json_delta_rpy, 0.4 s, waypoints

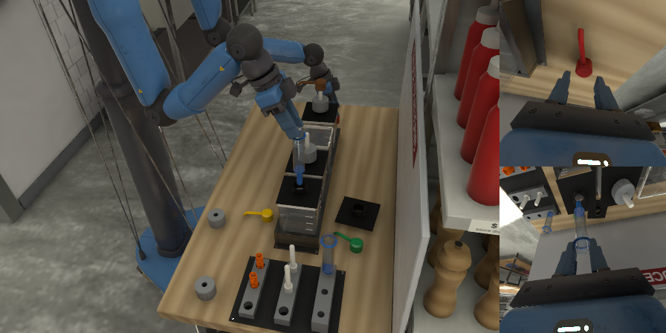R 488 -266 347, 43 0 -90, 0 100 0, 27. L 523 258 55, 34 3 -94, -8 100 0, 46. Base. Camera 656 -1042 920, -26 71 -65, 96 26 -10

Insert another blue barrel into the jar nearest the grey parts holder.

{"right": {"position": {"x": -0.8, "y": 2.9, "z": -104.8}, "rotation": {"roll": 0.0, "pitch": 0.0, "yaw": -0.5}, "grip": 0.13}, "left": {"position": {"x": -0.2, "y": -0.1, "z": 0.6}}, "base": {"forward": 0.1, "left": 0.0, "turn_left": 0.0}}
